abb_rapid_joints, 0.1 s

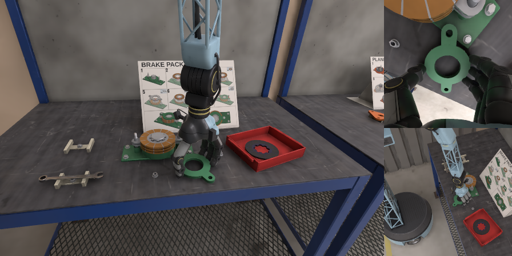R joints 47 72 2 97 -4 10 21, 505 -442 25, 3 -1 -100, 45 -89 2, 100, tips 0 -64 175, 30 55 178, 0 59 178, -30 48 178. Torso joints 891. Base. Camera -1 -283 447, 84 -24 -49, -25 -97 4
MoveAbsJ [46.7,71.7,1.8,97.2,-3.8,9.6,20.6], vmax, fine, tool0;
g_MoveTo 100.2;
Set_thumb [0.0,-64.3,175.5];
Set_index [30.3,54.6,178.2];
Set_middle [0.0,59.3,177.9];
Set_ring [-30.3,48.3,177.9];
Set_torso [890.5];
Set_base [0.0,0.0,0.0];

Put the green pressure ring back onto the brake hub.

MoveAbsJ [47.1,71.0,2.1,97.7,-3.8,9.7,20.3], vmax, fine, tool0;
g_MoveTo 85.2;
Set_thumb [0.0,-32.0,173.4];
Set_index [30.3,37.9,177.0];
Set_middle [0.0,38.9,176.8];
Set_ring [-30.3,38.8,177.3];
